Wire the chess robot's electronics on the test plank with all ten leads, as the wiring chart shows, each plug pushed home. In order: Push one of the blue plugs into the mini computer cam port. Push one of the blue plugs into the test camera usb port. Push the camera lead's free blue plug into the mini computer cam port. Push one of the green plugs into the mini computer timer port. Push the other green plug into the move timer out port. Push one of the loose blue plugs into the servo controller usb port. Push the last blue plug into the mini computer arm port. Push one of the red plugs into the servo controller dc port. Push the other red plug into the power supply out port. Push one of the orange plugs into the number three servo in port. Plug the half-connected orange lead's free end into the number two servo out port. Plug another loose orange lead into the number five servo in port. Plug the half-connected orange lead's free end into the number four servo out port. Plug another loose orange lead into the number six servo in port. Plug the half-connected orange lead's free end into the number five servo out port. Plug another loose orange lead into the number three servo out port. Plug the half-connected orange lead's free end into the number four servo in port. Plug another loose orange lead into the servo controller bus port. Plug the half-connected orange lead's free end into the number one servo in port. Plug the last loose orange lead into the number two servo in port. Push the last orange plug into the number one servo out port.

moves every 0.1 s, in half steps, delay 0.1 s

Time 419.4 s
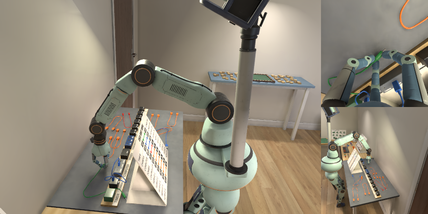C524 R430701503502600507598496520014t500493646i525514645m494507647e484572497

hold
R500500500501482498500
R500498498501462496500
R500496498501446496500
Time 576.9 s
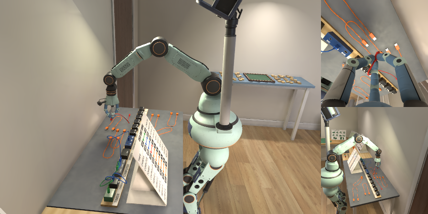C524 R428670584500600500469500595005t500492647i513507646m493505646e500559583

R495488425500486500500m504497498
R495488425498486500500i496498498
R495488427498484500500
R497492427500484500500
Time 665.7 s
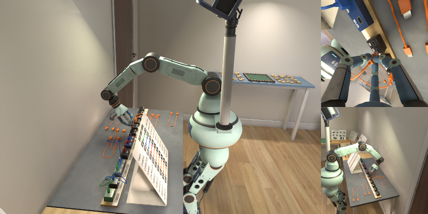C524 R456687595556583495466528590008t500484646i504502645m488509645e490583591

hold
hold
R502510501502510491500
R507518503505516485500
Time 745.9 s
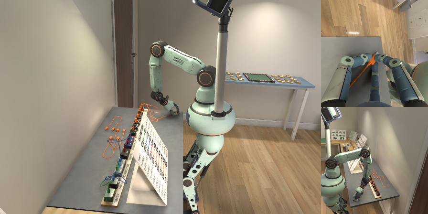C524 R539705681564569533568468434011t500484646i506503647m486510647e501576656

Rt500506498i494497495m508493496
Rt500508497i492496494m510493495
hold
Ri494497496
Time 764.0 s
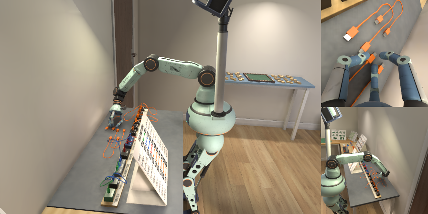C524 R424701612491570429407469481029t500478646i520511646m480511646e490598641

R498520500
R500512500
Rt500499500m498499501
Rt500498501m498499502
Rm497498502
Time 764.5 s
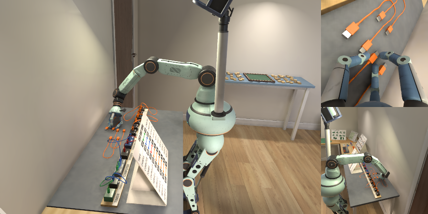C524 R424703612491569429407468481027t500479646i520511646m483512646e490600641

Rt500503501i496498501m501497502
Rm502496501
Rt500504500i496498500m503496500
R500506498t500505500i494497500m504496500
Rm503496500
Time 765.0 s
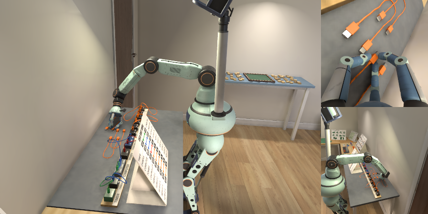C524 R424704612491570429407468481018t500484646i515508647m487510647e490600641

Rt500499500i495497500m499499500
Ri494497499
Ri494497499
Ri495497500
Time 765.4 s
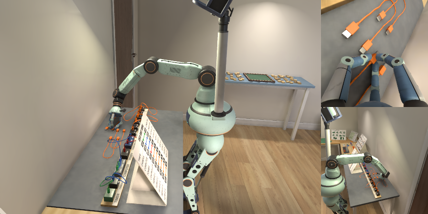C524 R424704612491570429407468481012t500484646i509505647m487510646e490600641

Ri496498500
Ri499500500m500497500
Rt500503499i495497496m504495497
Rt500504498i494496495m506494496
R502504500t500505498i492496495m507494496
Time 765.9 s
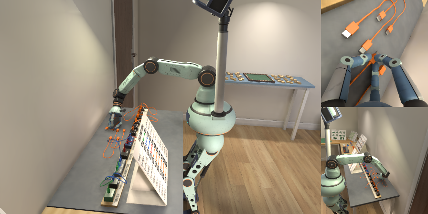C524 R424704612491569429407468481010t500484646i507504646m487509646e490600641

Rt500506498i492496495m508494496
R500506500i492495495m508493496
hold
hold
hold
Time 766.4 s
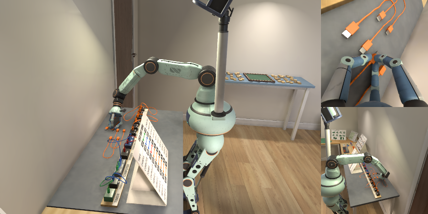C524 R424704612491569428407468481009t500485646i506503645m488509646e490601641

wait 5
R502476501501502498500t500506497i493496496
R505448505504504491500
R519442518508514471500t500507497i497499499m508493495
R534456529514522454500t500506497i500500501
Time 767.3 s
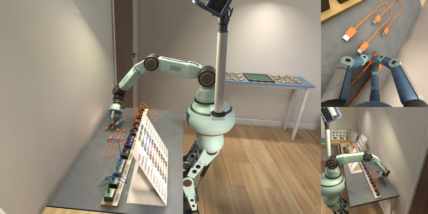C524 R426696613494572431404478485007t500485646i503501644m488509646e491592641

R535470535516526447500t500507497i499499500m509493495
R535480535520528446500
R535486533524530447500m508492495
R532488530525530451500
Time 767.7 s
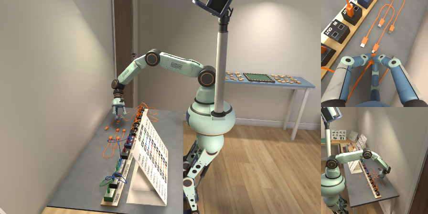C524 R434691621510580441402518507007t500485646i504502645m489510646e492586641

R529488528528530452500
R531488526530528454500
R532486523533530455500
R534484521535532457500m507491495
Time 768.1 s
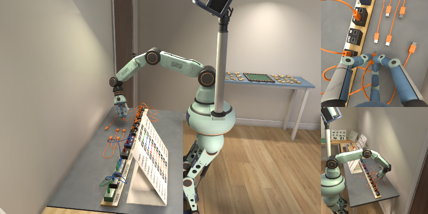C524 R441688627527585455418545535007t500485646i504502645m489510646e492584639

R533482519538532460500
R535480516540532462500
R540476511543532463500
R543476508544532467500
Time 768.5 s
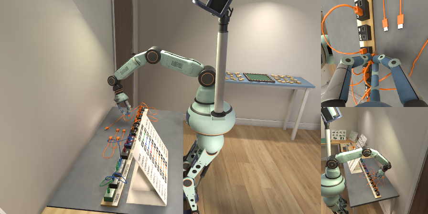C524 R450684631543586472445550567007t500485646i503501645m488509646e493581636

R551482508545532471500t500508496m508490494
R551494508541530474500
R534520504527520483500t500506497i494497496m508493495
R513542501511508493500t500505498i495498497m507494496
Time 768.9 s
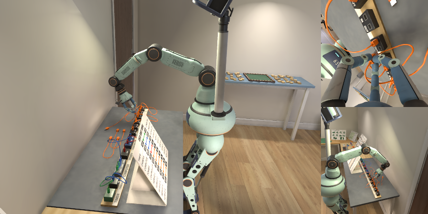C524 R459683633553583485469536588006t500485646i503501644m488509646e493578632

R502534501t500504498i497499498m505495497
hold
R500500500
hold
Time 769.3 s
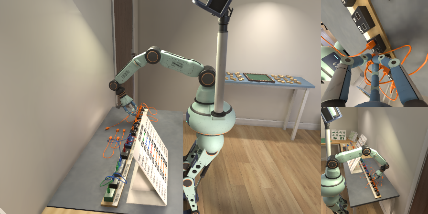C524 R460687633554583486470535589007t500484646i503501644m488509646e492581632

hold
hold
R502508500506508499500
R506516499510516498500
R504514499506514499500
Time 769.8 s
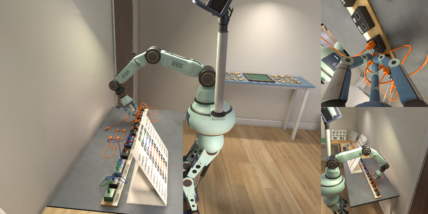C524 R460689633554583486474533591007t500484646i503501644m488509646e492582632

R502508501
R500506502
R500506500
R500506500
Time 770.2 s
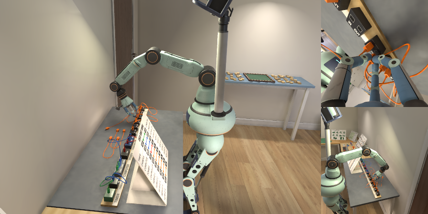C524 R460691633554583484478532592007t500484646i503501644m488509646e492583633

R500504500
R500504500
Rt500505498i497499498m506494496
Rt500506498i496498498m507493496
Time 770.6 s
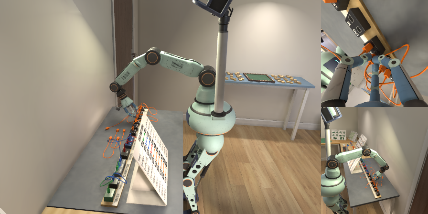C524 R460691633554583484478532592006t500484646i502501643m488509646e492583633

Rt500507497i495498497m508493495
hold
hold
R500498500
R500494500
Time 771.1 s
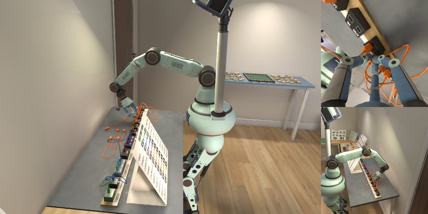C524 R460691633554583484478532592006t500484646i502501643m488509646e492583633

R500486500t500505498i497498498m507494496
R500480500t500504498i498499499m505495497
R502486500
hold
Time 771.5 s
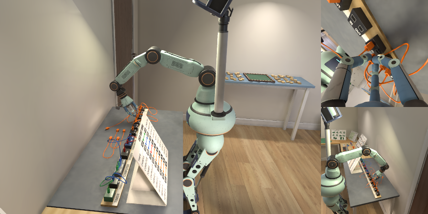C524 R460688633553583484478532592006t500484646i502501643m488509646e492580633

hold
hold
R500506500503500503500
R500512500504500507500
R500512500
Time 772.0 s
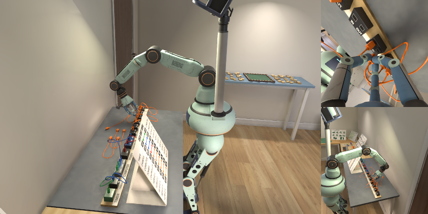C524 R460689633552584485477530593006t500484646i502501643m488509646e493580632

R500508500
R500506500
R500504500
R500504500
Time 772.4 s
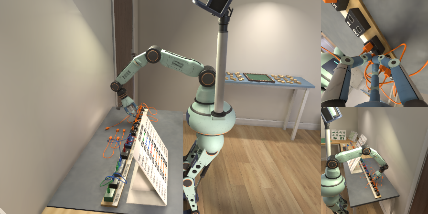C524 R460691633551585486477529593006t500484646i502501643m488509646e492580632

R500504500
R500504500
hold
Rt500506498i497499498m507494496
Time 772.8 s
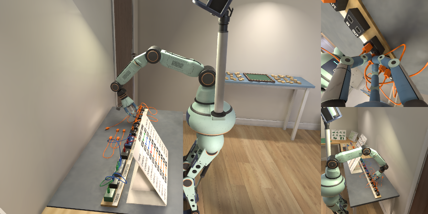C524 R460691633551585486477529593006t500484646i502501643m488509646e492581632

Rt500507498i496498498m508493496
Ri495498498
Rt500507497
R502504501500500502500t500509496i493497496m511492494
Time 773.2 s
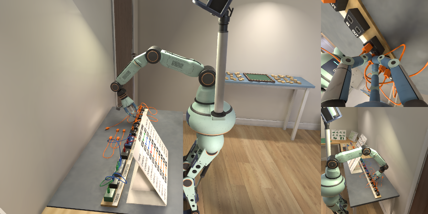C524 R460691633551585486477529593006t500484646i502501644m488509646e492581632

Rt500514493i488493491m517488489
R504504499501500504500i487493490m518488488
R504508499501500506500t500514493
R504510499
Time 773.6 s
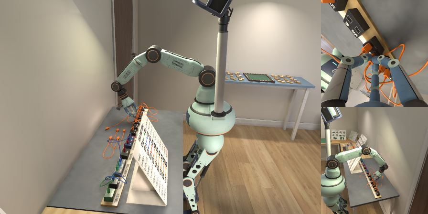C524 R460691633548587486476528593004t500485646i501500643m489509646e493579632

R504512499
R504512499
hold
hold
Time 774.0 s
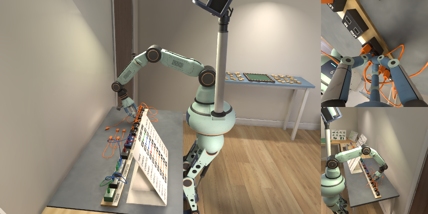C524 R460692633548587486476528593004t500485646i501500643m489509646e493579632

Rm516488489
R504506501500500502500t500510495i494497495m511491493
R506498501501500506500t500501499i507504501m501497498
R506492499502498510500t500496501i515510504m494501501
R506482499505496521500t500495501i517511504m492501501
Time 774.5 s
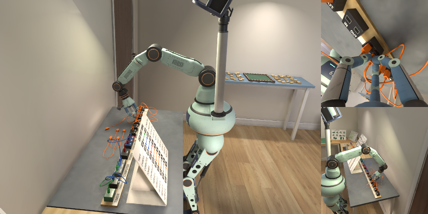C524 R461692633544589487474526593010t500483646i506503644m488510646e494575632

R507476496507494531500t500495501i512508503m492500501
R509478494510492541500i505503501m493500501
R511484493509490545500t500499500
R511486495509490545500
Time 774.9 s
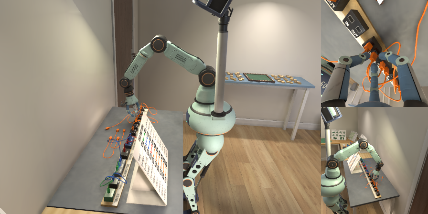C524 R462688632518598495463511592026t500479647i518511647m481510647e503558629

R512490497509492539500m498501500
R507496496506496523500
R501500498502498510500
R500500500m499500500
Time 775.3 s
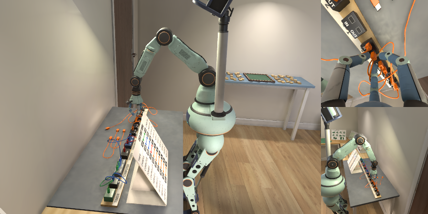C524 R463687632499600500459500591026t500479647i518511647m480511647e508550627

hold
Rm500500501
hold
Rm501500500
Rm501500500
